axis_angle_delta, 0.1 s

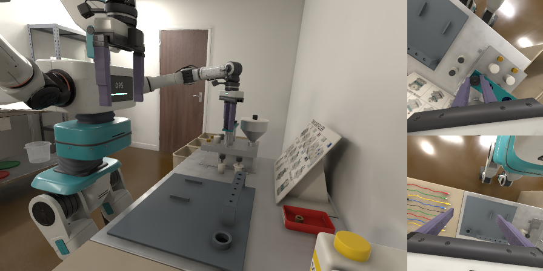R 331 -252 347, 0 0 -100, 0 100 0, 128. L 545 256 207, 0 0 -100, -65 76 0, 29. Base. Camera 637 -724 394, -20 95 -24, 97 22 6

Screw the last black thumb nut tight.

right position: 0.0 0.0 0.0
left position: 0.0 -0.1 0.0; rotation: 0.01 0.00 -1.00 1.1; gripper: 4.3
base: 0.0 0.0 0.0
